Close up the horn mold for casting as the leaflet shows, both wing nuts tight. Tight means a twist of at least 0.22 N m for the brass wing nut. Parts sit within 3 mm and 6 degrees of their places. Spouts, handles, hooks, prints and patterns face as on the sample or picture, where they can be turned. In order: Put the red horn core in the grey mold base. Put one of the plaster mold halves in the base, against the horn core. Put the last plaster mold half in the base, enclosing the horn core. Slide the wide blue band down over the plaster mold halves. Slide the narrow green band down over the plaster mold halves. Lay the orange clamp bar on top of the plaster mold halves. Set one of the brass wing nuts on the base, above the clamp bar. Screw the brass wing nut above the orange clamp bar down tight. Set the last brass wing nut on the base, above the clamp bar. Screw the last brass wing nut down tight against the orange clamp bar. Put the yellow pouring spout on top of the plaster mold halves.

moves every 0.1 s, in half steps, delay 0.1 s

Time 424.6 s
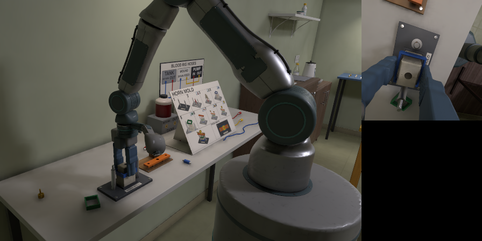C519 R465622451506600498578494438048e504475430

R500510497
R500512497
R500514497
R500516497
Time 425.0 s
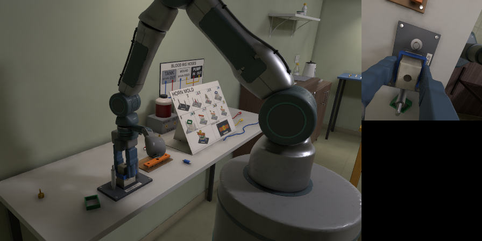C519 R465624451505600498578495438048e503476431

R500516497
R500516497
R500516497
R500516497
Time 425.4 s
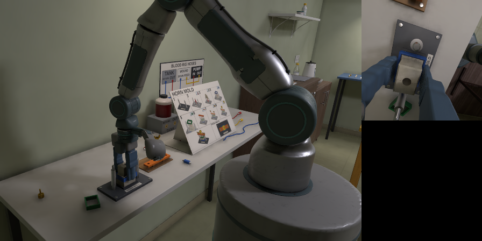C519 R465626451505600498578495438048e502478432

R500516497
R500516497
R500516497
R500514497
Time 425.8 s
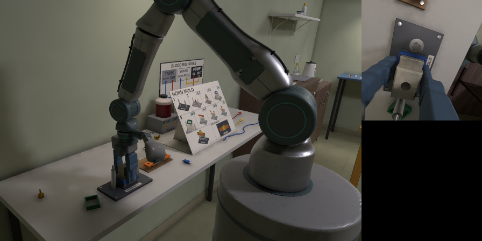C519 R465629451505600498578495438048e501480432

R500514497
R500516497
R500518497
R500514497
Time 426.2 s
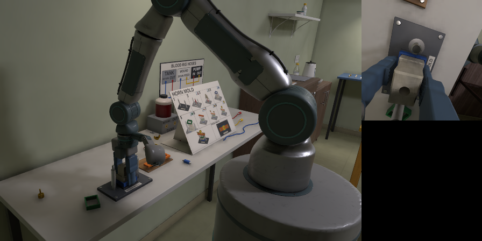C519 R465631451505600498578495438048e500481433

hold
hold
R502512496499500498510
R503512495499500498509
R503510495
